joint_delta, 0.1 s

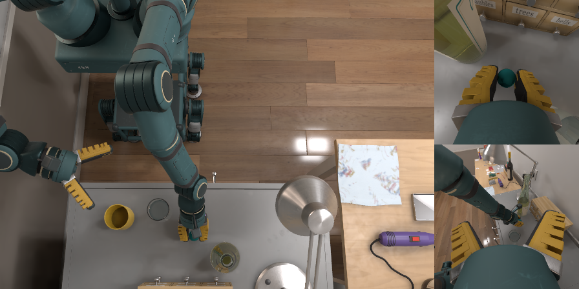R joints 0 30 10 111 74 41 44, 554 35 364, 23 91 -35, 97 -22 7, 87. L joints -18 67 -38 99 154 23 35, 670 217 45, 64 1 -77, 2 -100 0, 27. Torso joints 156. Camera 683 274 1168, -25 1 -97, 0 100 1

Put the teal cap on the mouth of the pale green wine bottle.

R500500500500500500501500 L428465442527478451604480
